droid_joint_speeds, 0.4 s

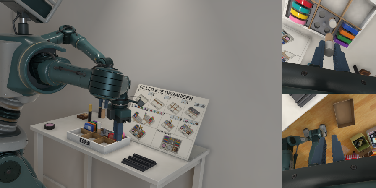R joints 106 81 -119 136 -98 79 58, 298 -302 160, 0 0 -100, -5 -100 0, 13. L joints 108 22 -119 102 -77 66 -74, 431 71 173, 0 1 -100, -54 84 1, 19. Torso joints 404. Base. Camera -296 -1292 604, 56 80 -23, 83 -56 7

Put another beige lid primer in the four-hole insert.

[0.00, 0.00, 0.00, 0.00, 0.00, 0.00, 0.00, 0.88, -0.21, -0.33, -0.02, -0.13, -0.15, -0.13, 0.26, 0.87, 0.000, 0.000, 0.000, 0.000]
